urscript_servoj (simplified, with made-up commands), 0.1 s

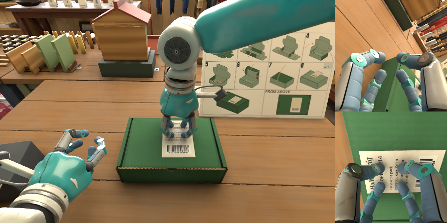R joints 73 15 -94 71 79 -65 -61, 438 -24 84, 0 0 -100, -70 71 -1, 30, tips 0 -22 123, 21 0 123, 0 21 123, -22 0 123. L joints 17 36 -80 114 -52 -81 -73, 369 168 117, 96 1 -30, 29 16 94, 26, tips 0 20 123, 20 0 123, 0 -20 123, -20 0 123. Torso joints 594. Base. Head 0 42. Camera 160 0 395, 74 0 -67, 0 -100 0
right: servoj([1.2743, 0.2533, -1.6356, 1.2317, 1.3823, -1.1408, -1.0661])
right: rq_move(195)
right: set_thumb([0.000, -0.022, 0.123])
right: set_index([0.021, 0.000, 0.123])
right: set_middle([0.000, 0.021, 0.123])
right: set_ring([-0.022, 0.000, 0.123])
left: servoj([0.2934, 0.6351, -1.4028, 1.9821, -0.9093, -1.4129, -1.2722])
left: rq_move(202)
left: set_thumb([0.000, 0.020, 0.123])
left: set_index([0.020, 0.000, 0.123])
left: set_middle([0.000, -0.020, 0.123])
left: set_ring([-0.020, 0.000, 0.123])
set_torso([0.594])
set_base([0.000, 0.000, 0.0000])
set_head([0.0012, 0.7327])

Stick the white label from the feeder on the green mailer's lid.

right: servoj([1.2898, 0.2830, -1.6627, 1.3472, 1.3666, -1.1331, -0.9723])
right: rq_move(196)
left: servoj([0.2583, 0.7186, -1.3355, 2.0274, -0.8789, -1.3371, -1.0723])
set_base([0.000, 0.000, 0.0001])
